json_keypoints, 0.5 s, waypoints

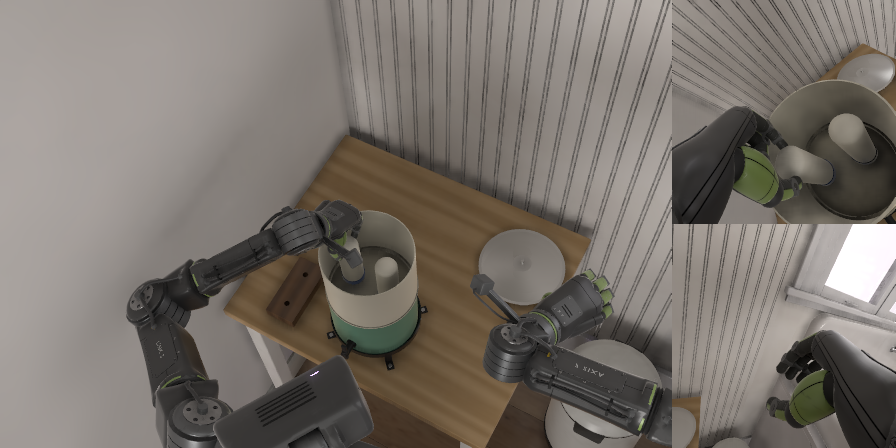R 460 -233 496, 53 -3 -85, 64 -64 42, 31, tips 15 24 125, 21 70 125, 4 70 125, -13 70 122, -27 72 109. L 511 185 333, 1 2 -100, -98 22 0, 23, tips 15 -20 124, 15 -72 125, 6 -45 63, -11 -43 56, -22 -42 51. Base. Camera -187 -221 1771, 44 26 -86, 36 -93 -10
{"right": {"points": [396.7, -229.7, 597.5, 443.4, -216.5, 484.8, 476.2, -249.4, 506.2], "thumb": [15.0, 23.8, 124.6], "index": [21.0, 70.0, 125.0], "middle": [4.2, 69.7, 125.4], "ring": [-12.6, 70.5, 121.6], "little": [-27.5, 72.2, 109.0]}, "left": {"points": [510.0, 182.4, 452.8, 489.6, 189.3, 332.8, 531.8, 179.9, 332.9], "thumb": [15.0, -20.0, 124.3], "index": [14.7, -71.8, 125.4], "middle": [6.0, -44.8, 62.9], "ring": [-10.5, -42.6, 55.7], "little": [-22.1, -41.8, 50.6]}, "base": [0.0, 0.0, 0.000]}

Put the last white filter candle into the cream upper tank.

{"right": {"points": [396.6, -229.5, 597.5, 443.2, -216.2, 484.8, 476.3, -249.3, 506.3], "thumb": [15.0, 23.0, 124.6], "index": [20.7, 70.5, 125.1], "middle": [4.8, 69.1, 124.6], "ring": [-12.5, 70.3, 121.5], "little": [-27.3, 72.5, 109.1]}, "left": {"points": [510.4, 182.7, 441.9, 497.3, 188.0, 321.9, 524.7, 181.9, 321.9], "thumb": [16.9, -43.4, 118.3], "index": [17.9, -49.1, 119.2], "middle": [6.0, -44.8, 62.8], "ring": [-10.8, -42.8, 55.5], "little": [-21.6, -41.8, 50.5]}, "base": [-0.1, 0.0, 0.000]}
